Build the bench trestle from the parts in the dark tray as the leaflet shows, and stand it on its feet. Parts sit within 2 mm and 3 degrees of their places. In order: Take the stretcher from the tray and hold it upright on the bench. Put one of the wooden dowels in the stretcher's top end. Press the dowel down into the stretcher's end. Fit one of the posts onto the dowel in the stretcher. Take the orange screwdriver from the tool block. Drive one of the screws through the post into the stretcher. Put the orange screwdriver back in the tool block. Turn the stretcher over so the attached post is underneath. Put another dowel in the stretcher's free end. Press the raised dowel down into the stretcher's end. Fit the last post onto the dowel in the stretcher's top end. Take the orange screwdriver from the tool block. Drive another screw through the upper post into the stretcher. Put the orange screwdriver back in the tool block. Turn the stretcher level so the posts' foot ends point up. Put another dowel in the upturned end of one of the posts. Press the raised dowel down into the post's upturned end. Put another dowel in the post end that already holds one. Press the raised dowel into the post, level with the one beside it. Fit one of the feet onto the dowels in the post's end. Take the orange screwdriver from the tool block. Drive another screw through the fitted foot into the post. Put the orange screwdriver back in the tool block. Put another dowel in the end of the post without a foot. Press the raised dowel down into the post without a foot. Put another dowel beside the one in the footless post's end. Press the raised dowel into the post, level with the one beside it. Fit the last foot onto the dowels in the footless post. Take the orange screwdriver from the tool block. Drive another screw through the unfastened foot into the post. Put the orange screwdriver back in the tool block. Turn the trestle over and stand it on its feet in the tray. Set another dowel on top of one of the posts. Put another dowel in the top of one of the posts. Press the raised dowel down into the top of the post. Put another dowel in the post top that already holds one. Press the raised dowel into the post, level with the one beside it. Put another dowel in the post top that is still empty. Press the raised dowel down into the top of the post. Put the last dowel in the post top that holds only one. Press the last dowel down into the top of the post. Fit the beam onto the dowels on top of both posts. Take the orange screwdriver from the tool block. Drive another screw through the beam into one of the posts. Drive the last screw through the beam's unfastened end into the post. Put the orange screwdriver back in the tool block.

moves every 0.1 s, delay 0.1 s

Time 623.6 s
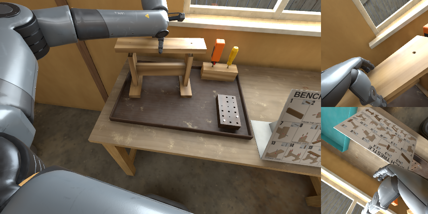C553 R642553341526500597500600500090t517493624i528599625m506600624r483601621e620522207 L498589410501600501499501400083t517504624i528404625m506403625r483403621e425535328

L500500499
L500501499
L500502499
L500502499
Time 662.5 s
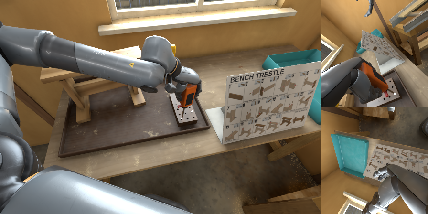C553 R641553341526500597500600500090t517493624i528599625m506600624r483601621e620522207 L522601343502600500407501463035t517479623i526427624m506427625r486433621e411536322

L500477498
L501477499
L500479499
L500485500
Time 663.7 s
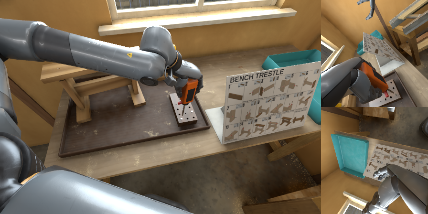C553 R641553341526500597500600500090t517493624i528599625m506600624r483601621e620522207 L522597343501600499407501464035t517479623i526427624m506427625r486433621e411532321

L500503500
hold
hold
L500499499500501501500
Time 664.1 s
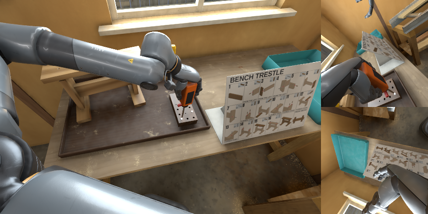C553 R641553341526500597500600500090t517493624i528599625m506600624r483601621e620522207 L522599343501600500407501464035t517479623i526427624m506427625r486433621e411534322

hold
L500499500500500500500
hold
L499499500
L499502500
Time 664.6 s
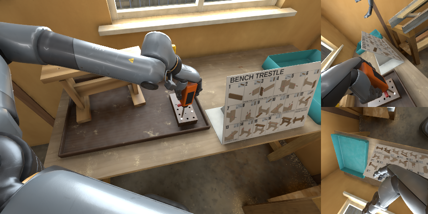C553 R641553341526500597500600500090t517493624i528599625m506600624r483601621e620522207 L522599343501600499407501464035t517479623i526427624m506427625r486433621e411534322

L499505500501500499500
L499505500
L499503500500500500500
L500502500
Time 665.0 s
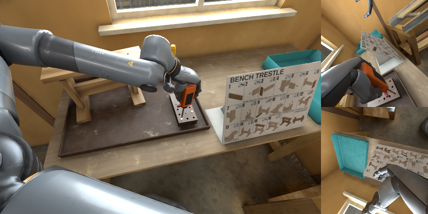C553 R641553341526500597500600500090t517493624i528599625m506600624r483601621e620522207 L522601343502600500407502464035t517479623i526427624m506427625r486433621e411535321

L501502499
L500503499
L500503500
L499504500
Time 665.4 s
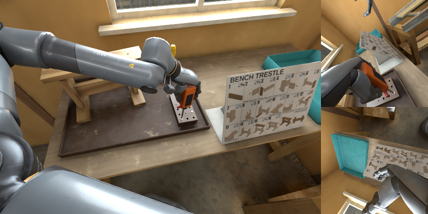C553 R641553341526500597500600500090t517493624i528599625m506600624r483601621e620522207 L522603343501600500407501464035t517479623i526427624m506427625r486433621e411536322

L500504500
L499504499
hold
L499505500
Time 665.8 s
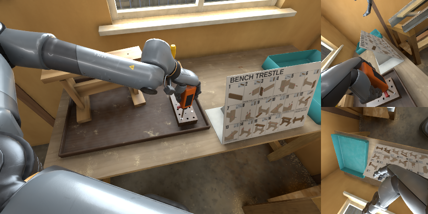C553 R642553341526500597500600500090t517493624i528599625m506600624r483601621e620522208 L522603343502600501407502465035t517479623i526427624m506427625r486433621e411537322

hold
L499504500
L499502500
L499499500
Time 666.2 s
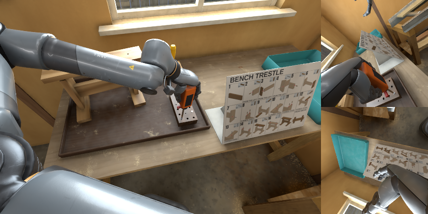C553 R642553341526500597500600500090t517493624i528599625m506600624r483601621e620522208 L522603343502600501407502464035t517479623i526427624m506427625r486433621e411537322

L499495500
L500490500
L500484499
L500480499e500487498
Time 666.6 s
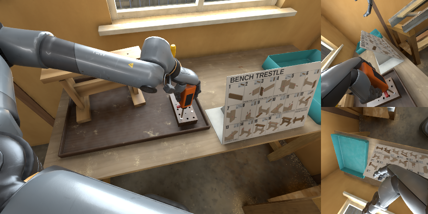C553 R641553341526500597500600500090t517493624i528599625m506600624r483601621e620522207 L522602343501600500407501464035t517479623i526427624m506427625r486433621e411536321

L500477499e499485497
L500476499e500488497
L500479499e499489497
L500485500
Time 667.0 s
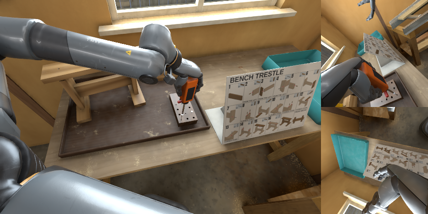C553 R641553341526500597500600500090t517493624i528599625m506600624r483601621e620522207 L522593343501600500407501464035t517479623i526427624m506427625r486433621e410531320

L500492500t505458483i498523493m500521491
hold
hold
hold
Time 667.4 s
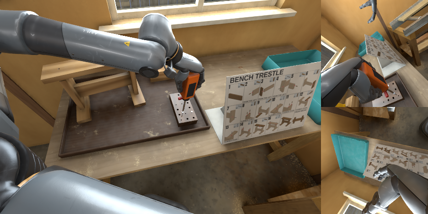C553 R641553341526500597500600500090t517493624i528599625m506600624r483601621e620522207 L522589343501600500407501464035t516479623i526427624m506427625r486433621e410529320

L490486502
L479472504
L469460506
L463455507500499500500
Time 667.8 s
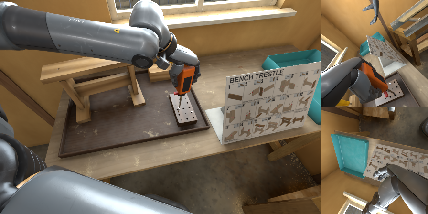C553 R641553341526500597500600500090t517493624i528599625m506600624r483601621e620522207 L517584344501600500407501464035t516479623i526427624m506427625r486433621e406526316

L459454509500497500500
L457458509500494500500
L453463511499490500500
L450467511499487501500
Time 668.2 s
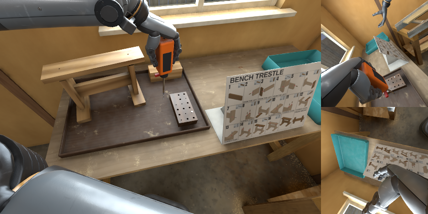C553 R641553341526500597500600500090t517493624i528599625m506600624r483601621e620522207 L501566348502600501408502460035t516479623i526427624m506427625r486433621e395520303

L447470512500484501500
L445473512500482500500
L445477513499480500500
L444479513499478500500
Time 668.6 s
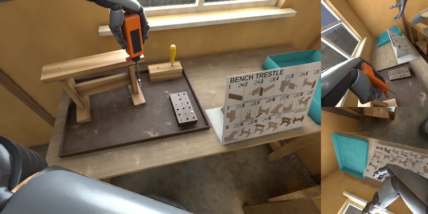C553 R642553341526500597500600500090t517493624i528599625m506600624r483601621e620522207 L476552353502600501422502437035t516479623i526427624m506427625r486433621e387518286

L443480513499478501500
L443481514499478501500e493504475
L443483514500477500500e495505479
L442485514500477500500e496504481
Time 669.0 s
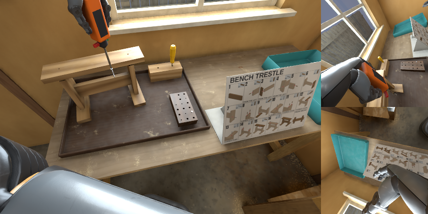C553 R641553341526500597500600500090t517493624i528599625m506600624r483601621e620522207 L452544359501600500446501416035t516479623i526427624m506427625r486433621e383519273

L442486513499479501500e497502485
L442488513499481501500e498502488
L442491514500482501500
L442496514500485500500
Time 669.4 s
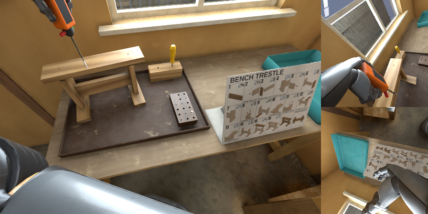C553 R642553341526500597500600500090t517493624i528599625m506600624r483601621e620522207 L430539364501600500471500404035t516479623i526427624m506427625r486433621e381520266

L442503514500490500500
L445508513500495501500
L458509510
L473507506
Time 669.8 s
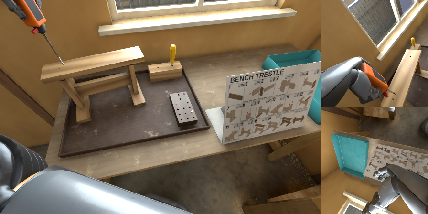C553 R642553341526500597500600500090t517493624i528599625m506600624r483601621e620522207 L403541371501600500487500401035t516479623i526427624m506427625r486433621e381520263

L486504503
L495500501t507458482m500522491
hold
L500498499
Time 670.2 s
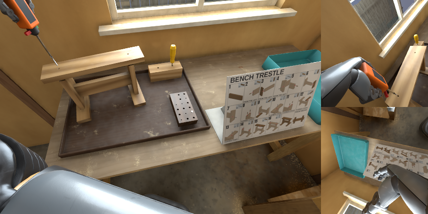C553 R642553341526500597500600500090t517493624i528599625m506600624r483601621e620522207 L397543372501600500487500401035t517479623i526427624m506427625r486433621e381520263

hold
hold
hold
hold
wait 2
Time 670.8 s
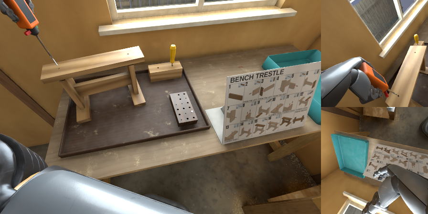C553 R642553341526500597500600500090t517493624i528599625m506600624r483601621e620522207 L397543372501600500487500401035t517479623i526427624m506427625r486433621e381520263

L501499499
hold
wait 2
L501499498501500500500
L501500496501501500500
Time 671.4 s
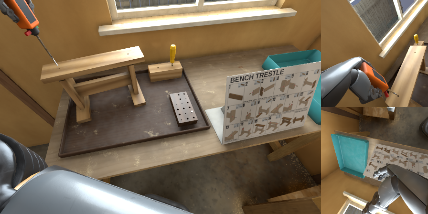C553 R641553341526500597500600500090t517493624i528599625m506600624r483601621e620522207 L397543372501600500487500401035t517479623i526427624m506427625r486433621e381520263

L501501495
L501501495
L501501497
L501501499
